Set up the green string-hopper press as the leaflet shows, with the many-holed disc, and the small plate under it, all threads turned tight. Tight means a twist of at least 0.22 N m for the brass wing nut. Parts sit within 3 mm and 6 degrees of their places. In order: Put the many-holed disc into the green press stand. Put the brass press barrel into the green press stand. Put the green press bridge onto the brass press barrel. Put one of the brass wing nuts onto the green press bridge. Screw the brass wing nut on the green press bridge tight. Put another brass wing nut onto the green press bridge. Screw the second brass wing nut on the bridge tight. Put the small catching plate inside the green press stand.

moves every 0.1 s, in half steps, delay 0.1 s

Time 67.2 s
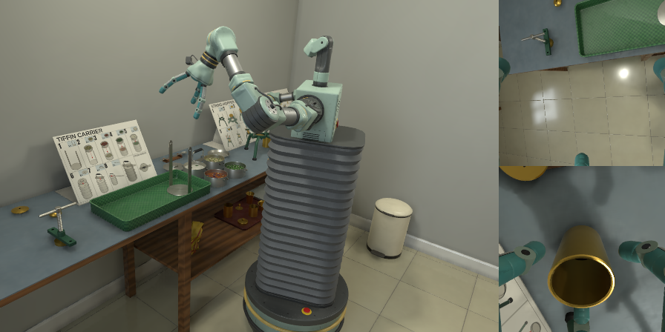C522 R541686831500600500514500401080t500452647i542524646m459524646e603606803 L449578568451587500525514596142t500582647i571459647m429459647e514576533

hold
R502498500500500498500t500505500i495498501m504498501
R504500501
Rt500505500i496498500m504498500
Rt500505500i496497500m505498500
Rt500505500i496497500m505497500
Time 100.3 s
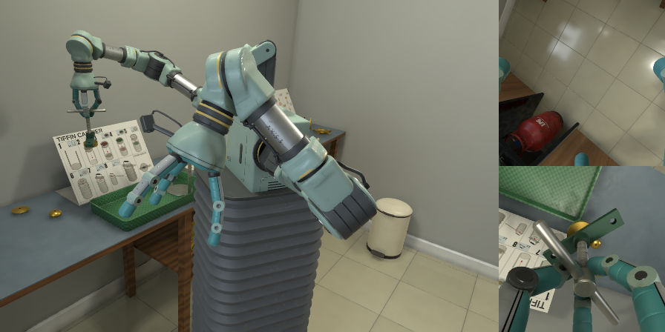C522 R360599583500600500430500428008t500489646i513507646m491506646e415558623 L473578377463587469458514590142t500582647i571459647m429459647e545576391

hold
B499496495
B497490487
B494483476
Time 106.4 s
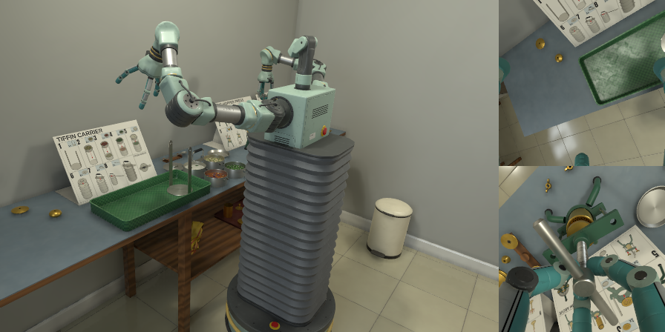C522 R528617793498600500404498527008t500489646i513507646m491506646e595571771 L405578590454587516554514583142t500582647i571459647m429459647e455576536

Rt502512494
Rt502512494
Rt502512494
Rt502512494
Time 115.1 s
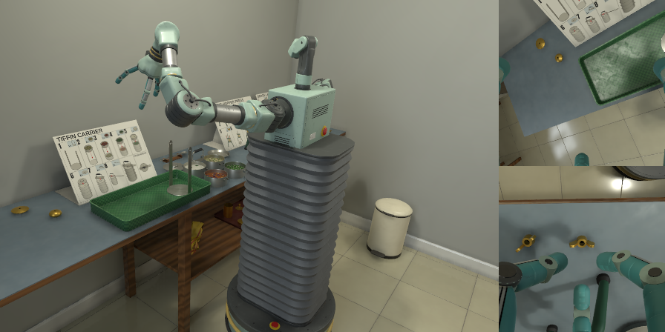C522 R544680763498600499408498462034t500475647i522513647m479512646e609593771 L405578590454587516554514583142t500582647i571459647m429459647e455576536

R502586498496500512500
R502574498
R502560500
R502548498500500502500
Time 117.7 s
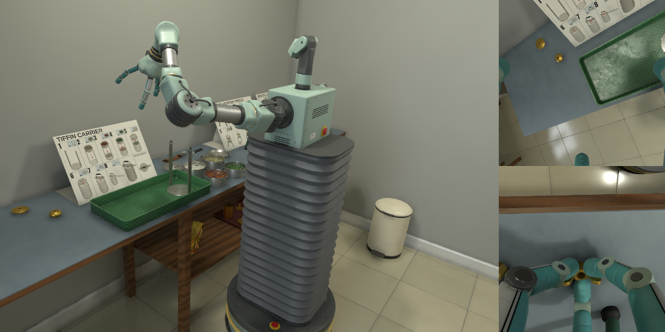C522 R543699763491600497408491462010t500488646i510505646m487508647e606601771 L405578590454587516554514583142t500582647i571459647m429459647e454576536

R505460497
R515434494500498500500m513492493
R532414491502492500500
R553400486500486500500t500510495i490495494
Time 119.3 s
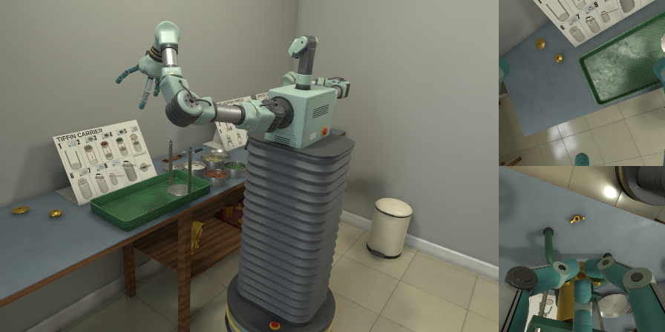C522 R557645783493600494428490432009t500488646i509505646m487508647e627590764 L405578590454587516554514583142t500582647i571459647m429459647e454576536

R412462596502482500500
R421476579
R436484559
R460492534502498500500i488495494m516489490
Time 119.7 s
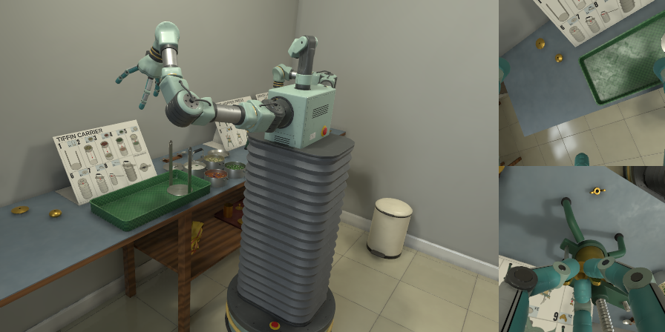C522 R544639798493599493436490424009t500488646i509505646m487508647e610584770 L405578590454587515554514583142t500582647i571459647m429459647e455576536

hold
hold
hold
hold
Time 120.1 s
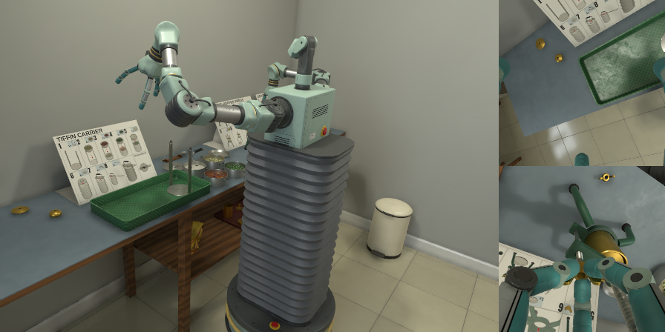C522 R538638803494600493436490424009t500489646i509506646m487508647e604583772 L405578590454587516554514583142t500582647i571459647m429459647e455576536

hold
R500500498504500501500
R500504498508500501500
R503510496
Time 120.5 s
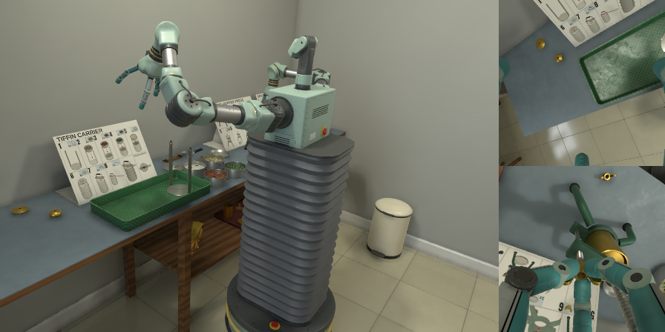C522 R538638803493600494436491423009t500489646i509506646m487508647e603583772 L405578590454587516554514583142t500582647i571459647m429459647e455576536

R503514496508500503500
R503512496
R502508498
hold
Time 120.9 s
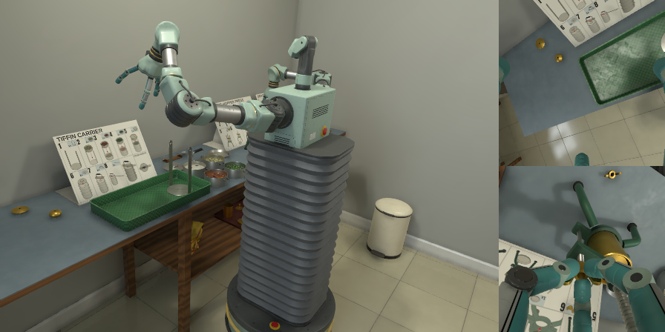C522 R538640803492600498436493423009t500489646i509506646m487508647e605584771 L405578590454587516554514583142t500582647i571459647m429459647e455576536

R502498498500500500500
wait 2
R502498498
R502502498t500511494i489496494m517489489
R502506498
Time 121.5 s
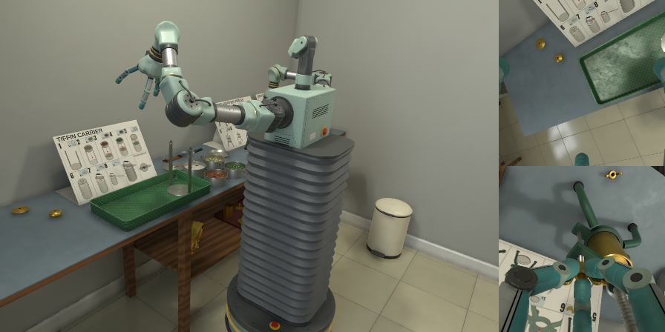C522 R538641803492600498436493423009t500489646i509506646m487508647e606584771 L405578590454587516554514583142t500582647i571459647m429459647e455576536

R502510498498500500500
R502512498
R502512498
R502512498
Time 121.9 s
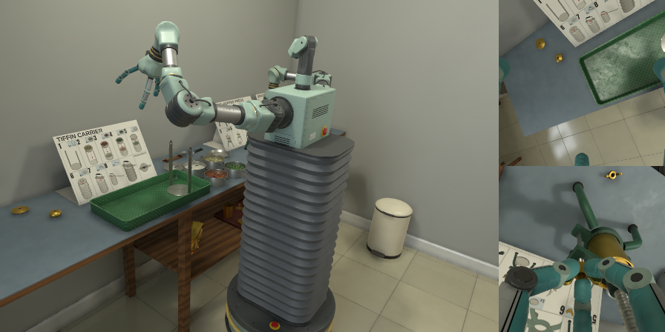C522 R539643803492600497436493423009t500489646i509506646m487508647e606585771 L405578590454587516554514583142t500582647i571459647m429459647e455576536

hold
hold
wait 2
R498498500496500499500t500506497i494498497m509494495
R496500501494500499500t500499500i500500501m501500500
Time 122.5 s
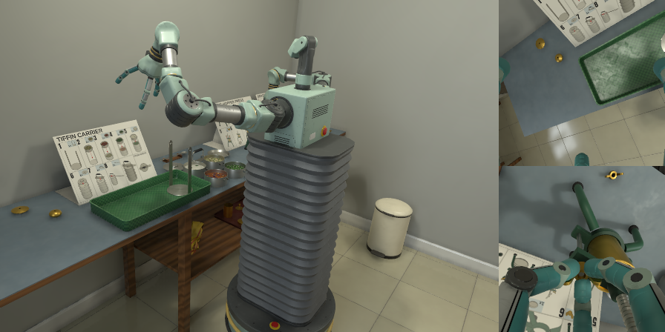C522 R538644803492600497436493423009t500489646i509506646m487509647e605585772 L405578590454587516554514583142t500582647i571459647m429459647e455576536

R498500502495500503500t500498500i501501500m499501500
R502502500500500510500t500498500i502501500m498501500
R508504501507500523500t500497499i503502499m497502499
R512506502509502534500t500492500i508505500m493503500
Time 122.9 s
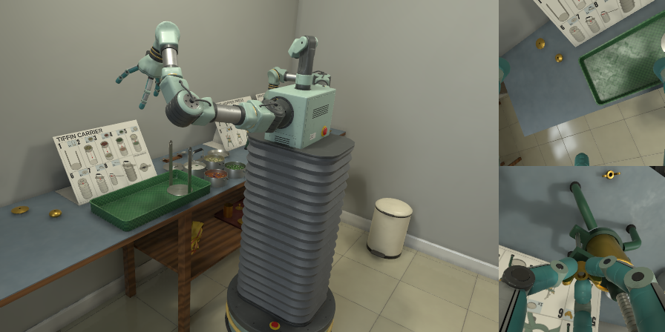C522 R538644803491599495436490423014t500486646i511506647m486510647e605585772 L405578590454587516554514583142t500582647i571459647m429459647e455576536

R516508502512502540500t500481500i517510499m487507500
R518508503513502545500t500479500i518511500m485508500
R519510505515502547500t500487500i512507500m490505500
R521512507513502547500
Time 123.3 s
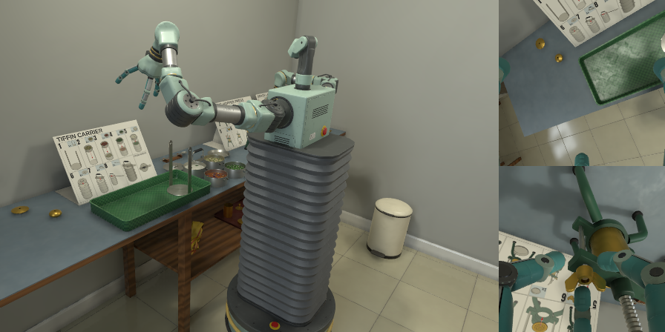C522 R539646804473596500438483423045t500469646i526515646m474516647e617589769 L405578590454587516554514583142t500582647i571459647m429459647e455576536

R525514510513502545500
R528512512512502540500
R539510512510502530500
R545506507
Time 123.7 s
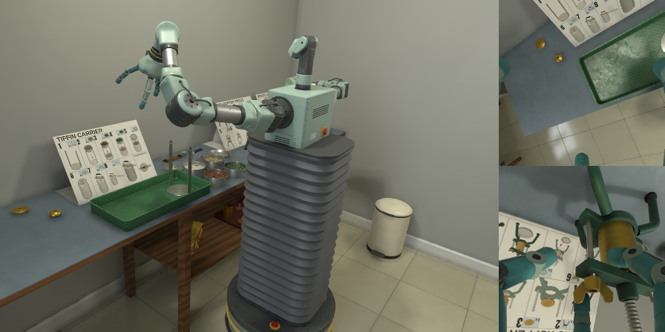C522 R542648805451587507443474422056t500464646i531518647m469518647e630592763 L405578590454587516554514583142t500582647i571459647m429459647e454576536

R549502495
R545500481
R537498467m502498499
R525498457
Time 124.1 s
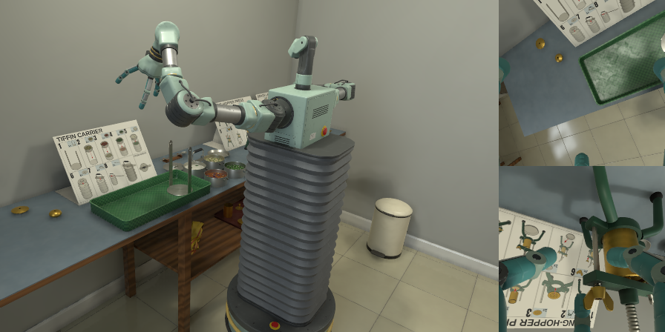C522 R548649806445583510444472422058t500464646i531518647m466520648e637593758 L405578590454587516554514583142t500582647i571459647m429459647e454576536

R507498453m505498498
R491498452
R474496460m506501499
R460498470
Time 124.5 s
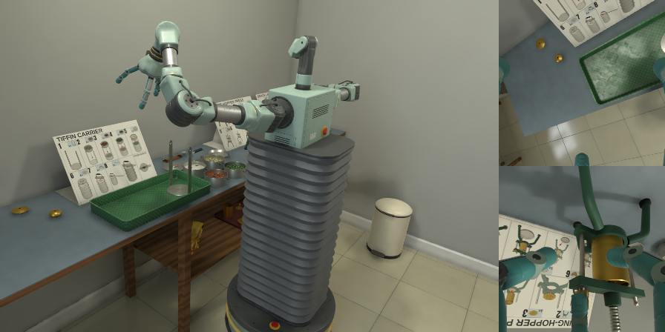C522 R551649800445583510444472422056t500464646i531518647m467515646e641593755 L405578590454587516554514583142t500582647i571459647m429459647e454576536

R453498489500498500500m503504500
R453498505m501505501
R460498522m499504501
R471498534m497503501
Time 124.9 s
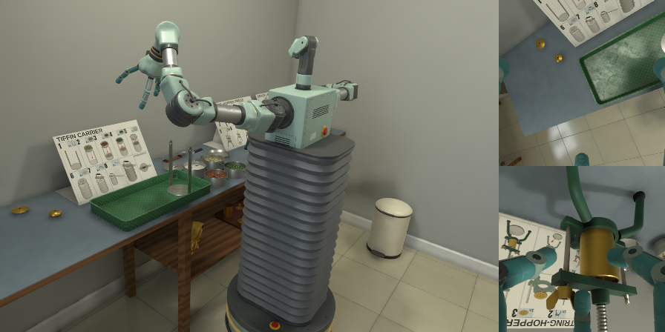C522 R545649797445583510444472422053t500464646i531518647m474517645e638593757 L405578590454587516554514583142t500582647i571459647m429459647e454576536

R487498543m495501501
R505498547m494501501
R522498542m494501501
R535498534m494500501
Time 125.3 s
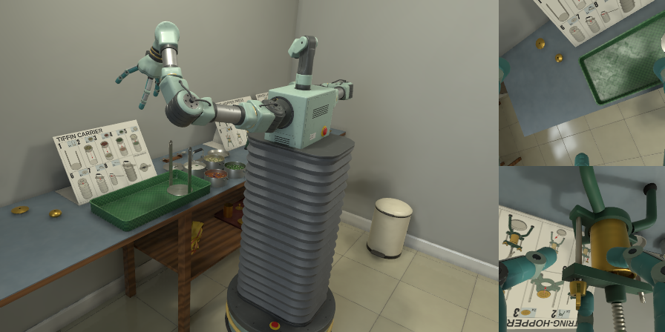C522 R541649802445583509445472422055t500464646i531518647m473521646e633593761 L405578590454587516554514583142t500582647i571459647m429459647e454576536

R544498517m496498501
R550498502m498496501
R547498483m500494500
R541498470m501492499
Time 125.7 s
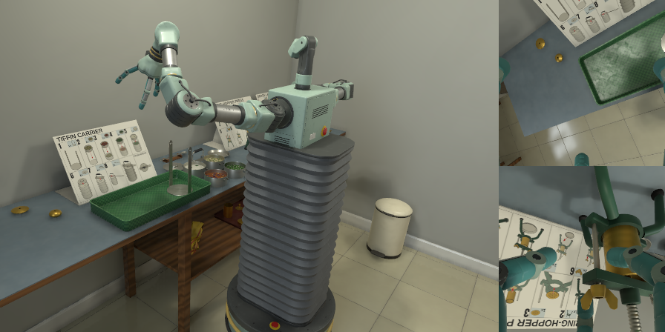C522 R546649806445583509445472421060t500464646i531518647m466524648e635593759 L405578590454587516554514583142t500582647i571459647m429459647e454576536

R527498458m503493499e532506479
R512498451m506495498e525508484 Le495502505
R493498450m507497498
R476496458m507498498
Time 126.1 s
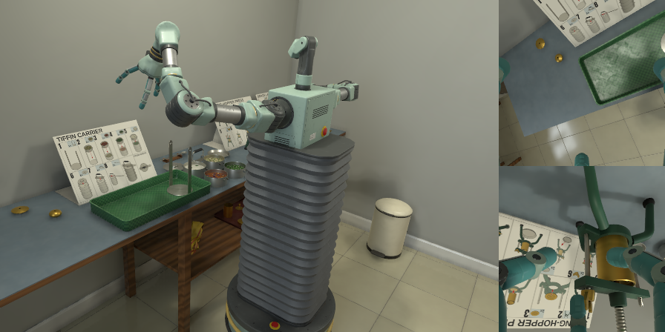C522 R551649802445583510444472422059t500464646i531518647m463515647e641593756 L405578590454587516554514583142t500582647i571459647m429459647e454576536

R462498470m505499499
R454498483m504501500
R453500501m504506501
R457500518m502508501
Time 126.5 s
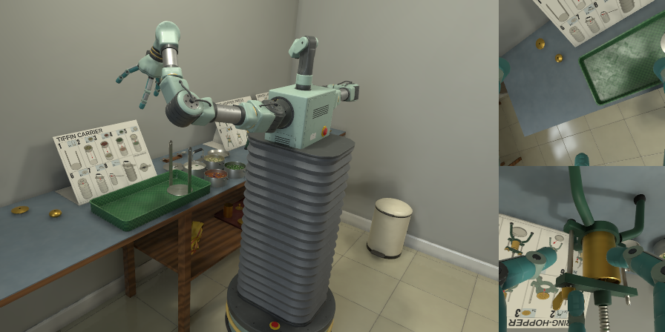C522 R547649797445583510444472422053t500464646i531518647m470510645e640593756 L405578590454587516554514583142t500582647i571459647m429459647e454576536

R469500534m498507502
R481498542m496506502
R501498547m494504502
R518498543m494502501
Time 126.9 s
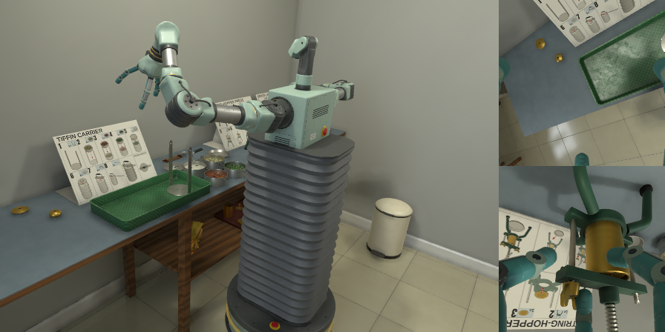C522 R541650801445583509445472422054t500464646i531518647m474520646e633593760 L405578590454587516554514583142t500582647i571459647m429459647e454576536

R533498533m494501501
R543498521
R546496505m497498500
R539496494m499496499
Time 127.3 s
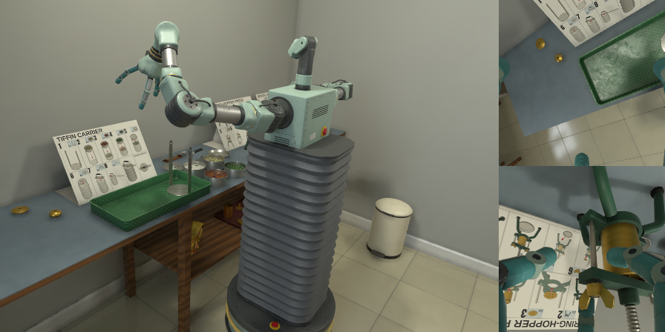C522 R544650806445583509445472421059t500464646i531518647m468525648e634593760 L405578590454587516554514583142t500582647i571459647m429459647e454576536

R530496488m501494499
R520498487m503492498
Rm505492498
Rm506494498
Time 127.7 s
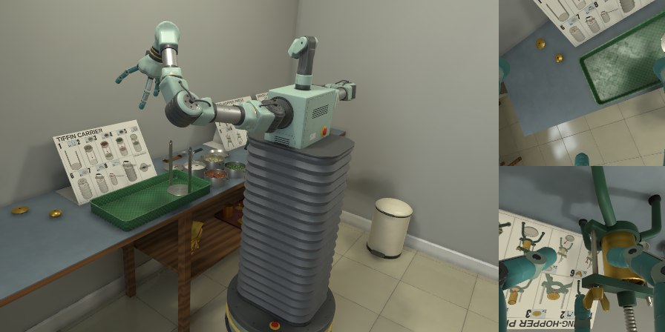C522 R549650806445583510445472422060t500464646i531518647m463521647e638593758 L405578590454587516554514583142t500582647i571459647m429459647e454576536

Rm507496499
Rm507498499
R503496496
Rm506500499
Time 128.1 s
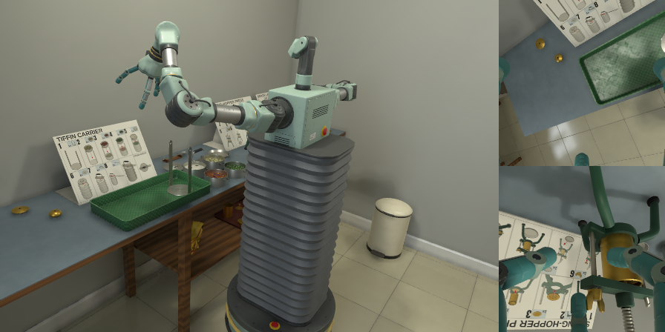C522 R550650805445583510444472422056t500464646i531518647m467515646e638593757 L405578590454587516554514583142t500582647i571459647m429459647e454576536

hold
Rm505502500
Rm504503500
Rm503503500
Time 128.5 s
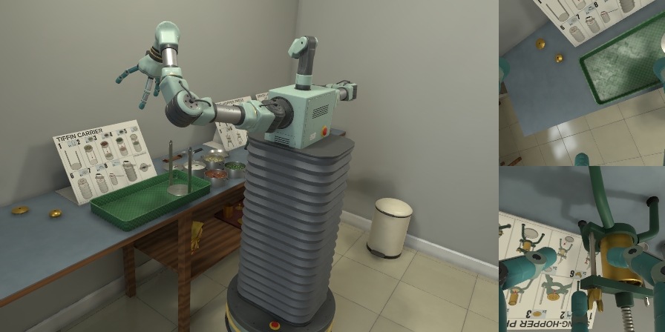C522 R550650805445583510444472422055t500464646i531518647m470515646e638593757 L405578590454587516554514583142t500582647i571459647m429459647e454576536

Rm502503500
Rm502504500
R503498490
R507496479m501504500
